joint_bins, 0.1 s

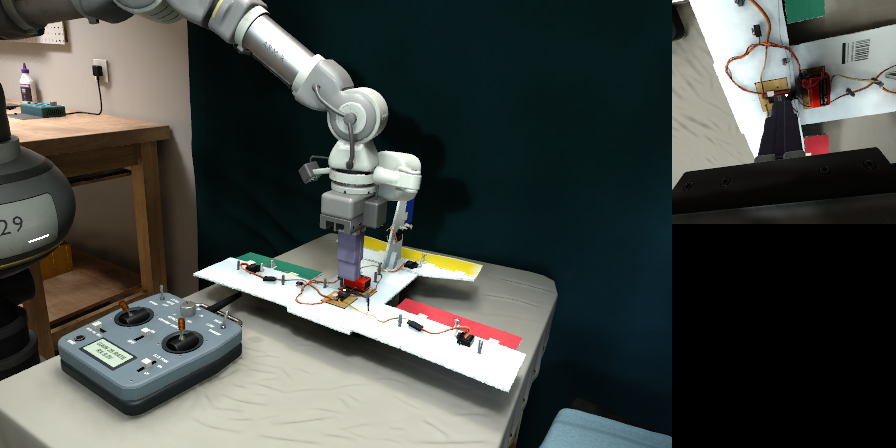R joints -23 72 -8 53 8 56 15, 648 220 114, 0 0 -100, -1 100 0, 0. Torso joints 173. Camera 970 -357 412, -49 81 -33, 85 53 5

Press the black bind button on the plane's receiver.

128 128 128 129 128 127 128 1 128
